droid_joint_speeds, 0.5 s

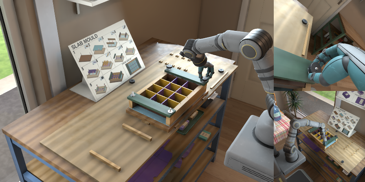R joints -25 25 -37 100 -21 72 114, 430 -141 115, -1 0 -100, -45 -89 0, 21, tips 14 22 104, 21 55 105, 7 56 105. Torso joints 541. Base. Camera -44 1048 879, 49 -67 -56, -81 -59 -1

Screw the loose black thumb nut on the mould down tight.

[0.28, 0.44, -0.07, -0.60, 0.61, 0.69, 0.61, 0.96, 0.005, 0.000, -0.001, 0.000, 0.000, 0.000, 0.000, 0.000, 0.000, 0.000, 0.000, 0.000, 0.000]
